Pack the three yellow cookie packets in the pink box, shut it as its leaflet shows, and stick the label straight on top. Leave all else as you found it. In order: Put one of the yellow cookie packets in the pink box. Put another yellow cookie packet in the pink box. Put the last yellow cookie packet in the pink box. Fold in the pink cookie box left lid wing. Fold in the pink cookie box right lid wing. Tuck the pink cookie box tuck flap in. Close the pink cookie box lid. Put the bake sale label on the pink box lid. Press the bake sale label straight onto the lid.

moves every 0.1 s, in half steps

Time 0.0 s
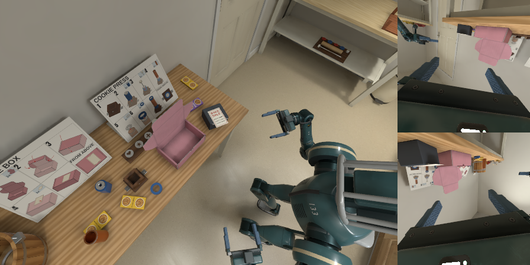C563 R595711364403507476525517405110e681769351 L547714249490507599401495490110e597769185

hold
R500498500 L500498500
R500490500e500490500 L500490500e500490500
R500480500e501478498 L500480500e500478500
R500470500e501468498 L500470500e502468501
R500462500e500462500 L500462500e500462500
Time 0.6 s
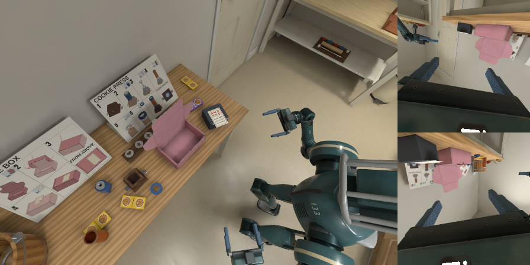C563 R595706364403507476525517405110e681765351 L547710249490507599401495490110e597765185

R500452500e498456506 L500452500e496456499
R500446500e498452512 L500446500e490452497
R500450500e499454508 L500450500e494454498
R500454500e499456504 L500454500e496456499
R500460500e501460498 L500460500e502458501
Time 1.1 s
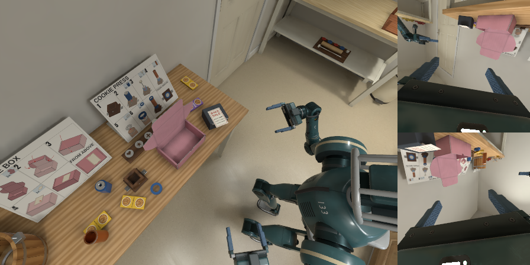C563 R595694364403507476525517405110e681753353 L547697249489507599401495490110e596753184

R500460500e501460498 L500460500e502458501
R500458500e500458500 L500458500e500458500
R500458500e500458500 L500458500e500458500
R500460500e499460497 L500460500e502460501
R500458500e500460500 L500460500e502460501
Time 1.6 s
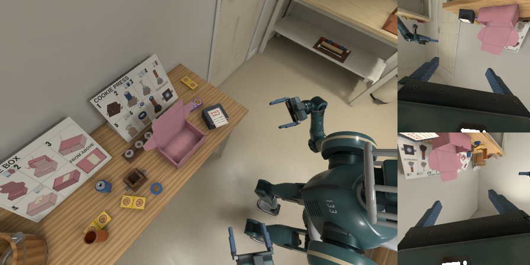C563 R595683364403507476525517405110e681742353 L547686249489507599401495490110e596742184

R500460500e501458498 L500460500e502460501
R500458500e500458500 L500458500e500458500
R500460500e501460498 L500460500e502458501
R500458500e500458500 L500458500e500458500
R500458500e501458498 L500458500e500458500
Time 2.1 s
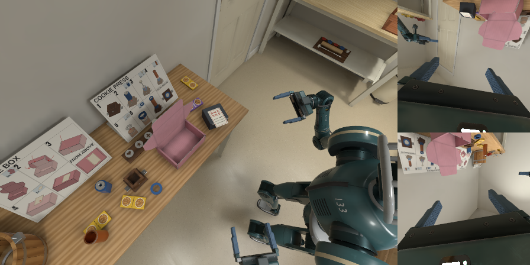C563 R595672364403507476525517405110e681731353 L547675249489507599401495490110e596731184

R500456500e499456502 L500456500e498456499
R500458500e500458500 L500458500e500458500
R500458500e501458498 L500458500e501458503
R500458500e499458497 L500458500e501458503
R500458500e501458498 L500458500e502458501
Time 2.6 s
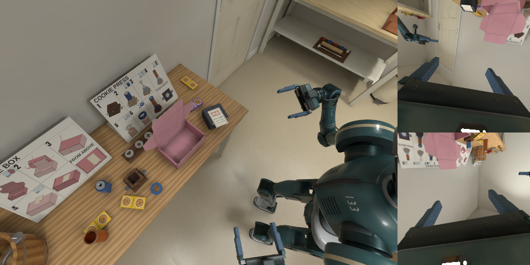C563 R595660364403507476525517405110e681719353 L547664249490507599401495490110e596720185

R500460500e501458498 L500458500e502458501
R500464500e502460492 L500464500e506460502
R500472500e502466486 L500472500e511466504
R500484500e501480490 L500484500e510478503
R500494500
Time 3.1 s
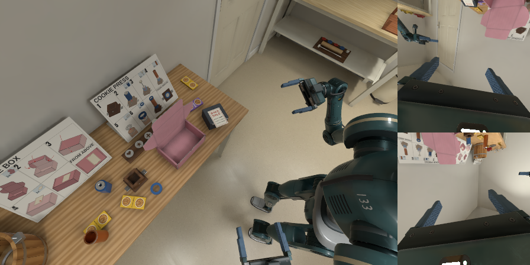C563 R595652364403507476525517405110e681710350 L547655249490507599401494490110e597710185

hold
hold
hold
hold
B503500498
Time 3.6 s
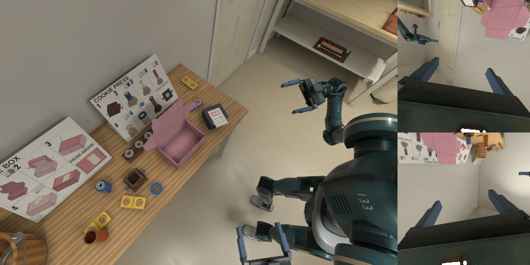C563 R595652364403507476525517405110e681710351 L547655249490507599401495490110e597710185

B513499492
B526498484
B538497477
B548495470
B557494465
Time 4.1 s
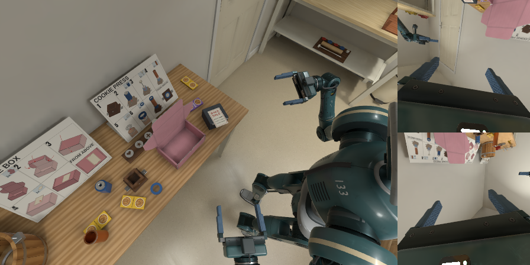C563 R587652377402507484517517403110e674710356 L531655266497507600400495498110e579710196

B562494462
B564494460
B564493459
B562493461
B557494464
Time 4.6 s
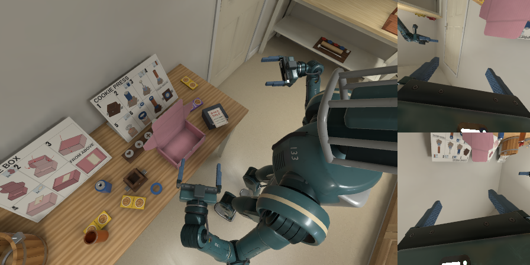C563 R575652403400507498503517402110e658710369 L503655302512507599401495512110e541710224

B549495470
B539496476
B527498483
B514499491
hold
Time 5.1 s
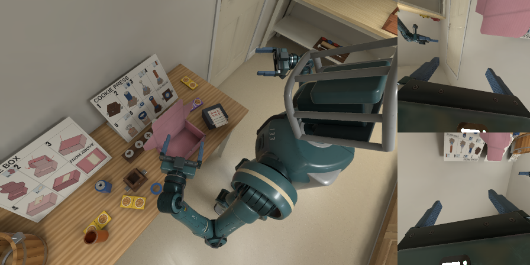C563 R571652415400507505496517402110e650710377 L492656319519507598402495519110e522710242

hold
hold
hold
hold
hold
hold
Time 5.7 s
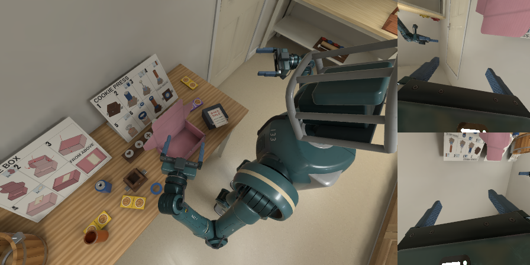C563 R572652415400507505496517402110e650710377 L493655318518507598402495519110e523710242

Re517492499
Re549478499
Re570464499
Re574458499
Re568454497
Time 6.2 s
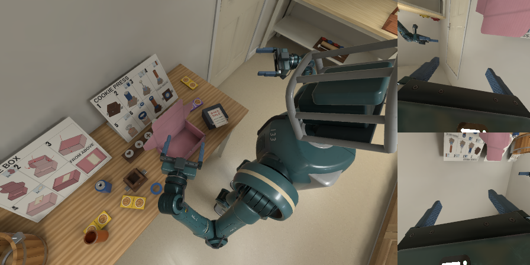C563 R571652415400507505496517402110e663703377 L493655318518507598402495519110e523710242

Re566450498
Re561448499
R500502500497500501470e554448501 L500500500500500500470
R498504499490498505500e535468495 L498502499504498489500
R494508498477498512500 L494506498510494476500
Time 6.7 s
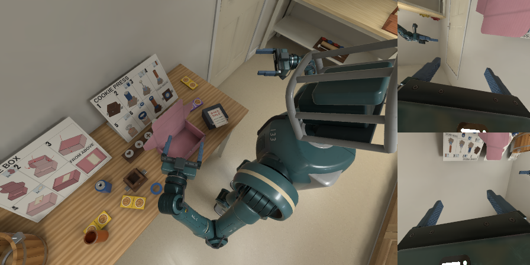C563 R571652415400506504497515401099e677691377 L493656318518506598402497518099e524711243

R487514502460494521500 L489512496518490456500
R477520507443490526500e478530484 L482518496525488441500
R470528516434488529500e475528492 L478522495529486429500
R466532521429490530500e465536491 L477524493530486426500
R463534524428490529500e456542488 L476526490530486426500
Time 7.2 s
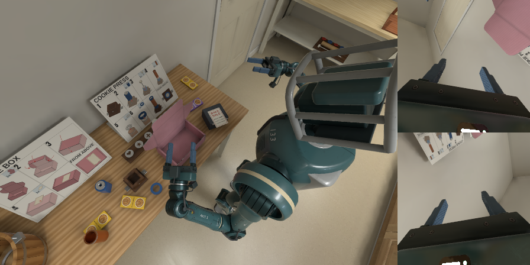C563 R565658417401483499507464407080e671699373 L488661317502477597412546512080e546717250

R460534525426490527500e450540486 L473530491530486426500
R457538528425490524500 L471534491532486426500e593492526
R457542530426492522500 L471538491532486426500e580482486
R455546534426494520500 L470542488530488426500e568476459
R453550535425494518500 L468546488531488424500e557472453
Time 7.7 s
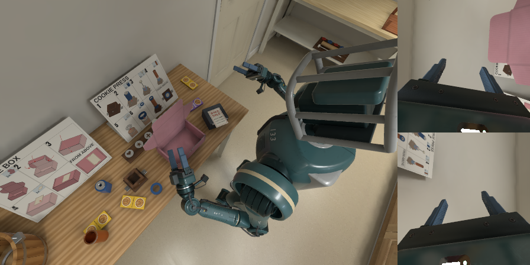C563 R554669425408463511527417451080e657709370 L481670315468461586458587524080e568714250

R450554538423496517500 L468550488531486424500e545474458
R447558540422498515500 L468554488531486424500e539478470
R445562539421500510500 L467558485532486426500e530480478
R443566540421500510500 L465562485532484426500e515480467
R440570542422502508500 L464568486530482426500
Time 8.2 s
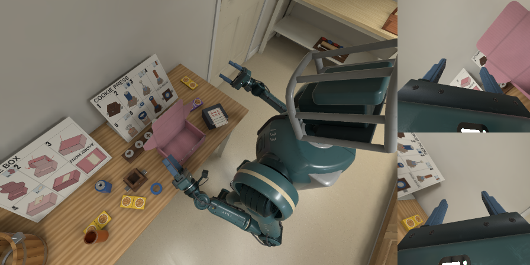C563 R539685435412467535541410517080e646713370 L473684311433472569515586549080e577708242

R438574543420504506500 L465570485532480426500
R437576545422508502500 L466574483532476426500
R437580545422510500500 L466580483532474426500
R435582544423514498500 L466586481530470428500
R437584545424516494500 L466586481526466431500
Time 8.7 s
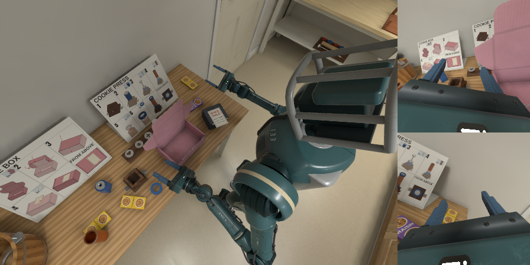C563 R522705447417497556548444568080e633714380 L464704306412507547545544578080e562704224

R436584542423520492500 L469586479524460432500
R438584541424522488500 L469588478523454434500
R440582537427526485500 L469586478520450439500
R447578535435528481500 L471580478514448444500
R458562526447524483500 L479566481508456454500e474534582
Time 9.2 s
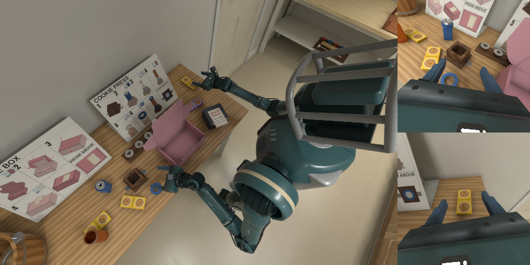C563 R506727458433545559562490578080e609709390 L455726301416551516521505598080e554714241

R471544518461518485500 L486550485505464466500e477522564
R484522510478510491500 L493528489502478482500
R495508503491504495500
hold
L500498500500500500500
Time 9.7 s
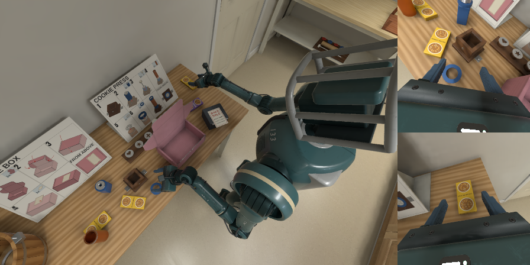C563 R502734460442560555569500573080e599705392 L454733299423564503504500600080e551717250

L500500500
hold
R494510504
R487526508
R479540512500502500500
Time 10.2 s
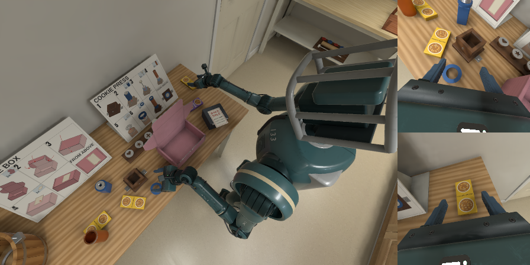C563 R501737461442560555569500573080e597705393 L454733299423564503504500600080e551717250

R476546515
R480542517
R483530513
R486524512
R487522513
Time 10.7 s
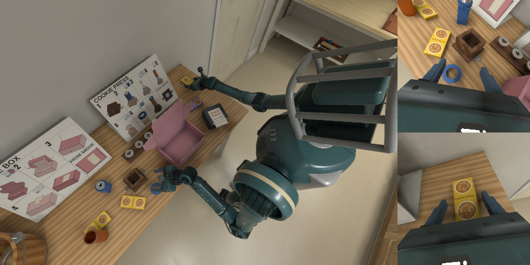C563 R496746465442560555569500572080e589701393 L454733299423564503504500600080e551717250

R491516510
hold
hold
hold
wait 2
R500500500500500500471
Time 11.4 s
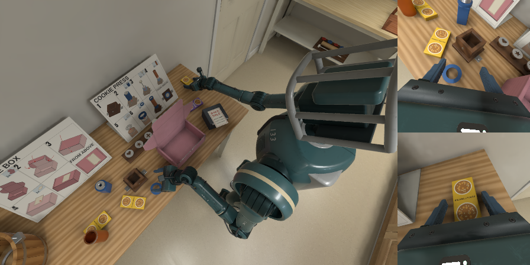C563 R495748466442560555569500572080e587699394 L454733299423564503504500600080e551717250

hold
hold
hold
hold
hold
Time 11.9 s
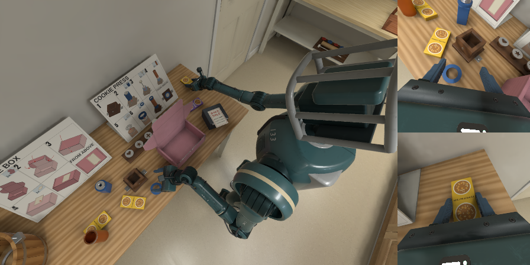C563 R495748466442560555569500572055e587699394 L454733299423564503504500600080e551717250

R500494500
R500472500500500500495
R503448497500496500500
R510432482501484498500
R518430464501470496500
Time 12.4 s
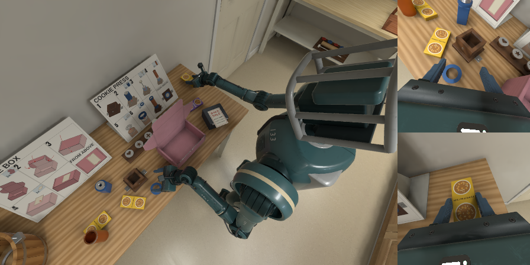C563 R496736464439561551564499577054e592700395 L454733299423564503504500600080e551717250

R523444449500456494500
R526460439501446492500
R530466434501442492500
R532468433499444491500
R534468433499444491500
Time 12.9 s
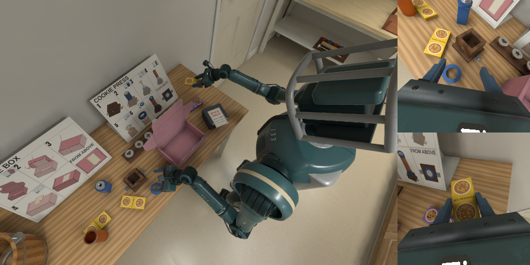C563 R504725447427566519521496598054e610700405 L454733299423564503504500600080e551717250

R533468435501442492500
R535468436501442492500
R537466436501444492500
R537464436501444492500
R537466436501444492500
